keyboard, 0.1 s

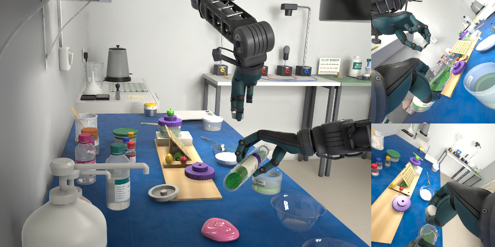R 146 223 982, 0 100 0, 7 0 100, 23, tips 15 23 124, 24 61 125, 6 61 125, -10 43 55. L 170 333 892, -60 80 7, 68 55 -48, 33, tips 17 -23 124, 21 -71 125, 4 -71 125, -12 -70 121. Base. Camera 433, 1 25 97, 100 -3 0

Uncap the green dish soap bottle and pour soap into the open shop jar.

R> x15 L> f2 i1 l1 x15
